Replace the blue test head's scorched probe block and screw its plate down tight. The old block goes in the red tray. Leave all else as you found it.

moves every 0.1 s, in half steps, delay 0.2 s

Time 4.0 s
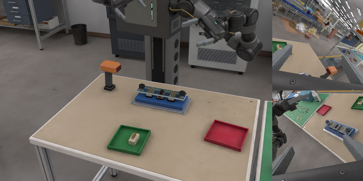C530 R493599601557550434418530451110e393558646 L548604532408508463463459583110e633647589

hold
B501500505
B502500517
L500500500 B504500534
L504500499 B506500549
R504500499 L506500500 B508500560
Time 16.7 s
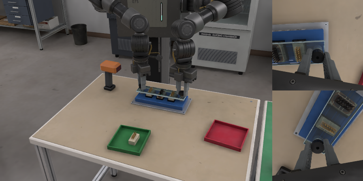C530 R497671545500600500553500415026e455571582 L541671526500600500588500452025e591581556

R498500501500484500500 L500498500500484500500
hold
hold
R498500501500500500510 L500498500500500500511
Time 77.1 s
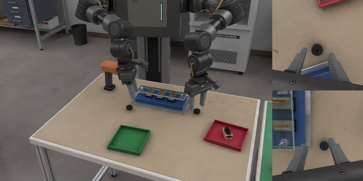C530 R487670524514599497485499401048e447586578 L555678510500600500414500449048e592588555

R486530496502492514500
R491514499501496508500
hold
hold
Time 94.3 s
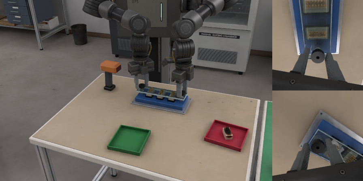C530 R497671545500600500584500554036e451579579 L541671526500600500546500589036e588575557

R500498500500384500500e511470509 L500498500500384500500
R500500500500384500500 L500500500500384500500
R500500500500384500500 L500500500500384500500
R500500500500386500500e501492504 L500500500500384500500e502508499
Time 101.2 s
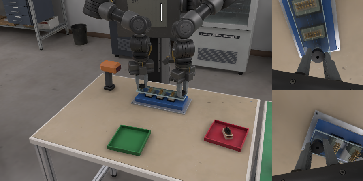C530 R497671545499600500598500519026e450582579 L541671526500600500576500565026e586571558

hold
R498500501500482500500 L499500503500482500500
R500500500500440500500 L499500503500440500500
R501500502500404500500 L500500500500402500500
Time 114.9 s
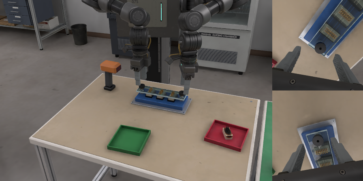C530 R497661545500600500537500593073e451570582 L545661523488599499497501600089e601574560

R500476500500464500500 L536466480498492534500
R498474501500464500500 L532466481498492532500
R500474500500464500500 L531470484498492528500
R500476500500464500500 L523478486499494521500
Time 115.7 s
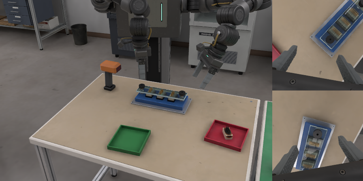C530 R497652545500600500488500599090e452561585 L556650517454588495488499599090e627579571

hold
hold
hold
hold
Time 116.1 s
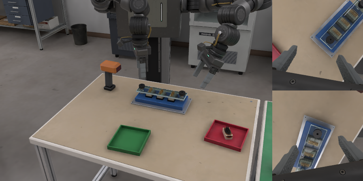C530 R497651545500600500484500599090e453561586 L556650517453588495488499599090e627579571

hold
hold
hold
hold
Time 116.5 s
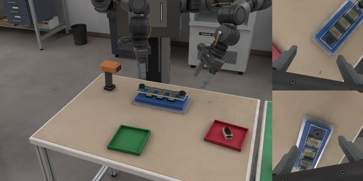C530 R497651545500600500484500599090e453561586 L556650517453588495488499599090e627579571

hold
hold
hold
hold
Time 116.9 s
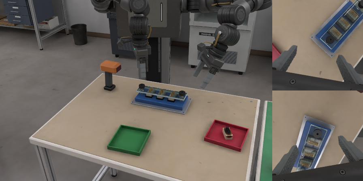C530 R497651545500600500484500599090e453561586 L556650517453588495488499599090e627579571

done
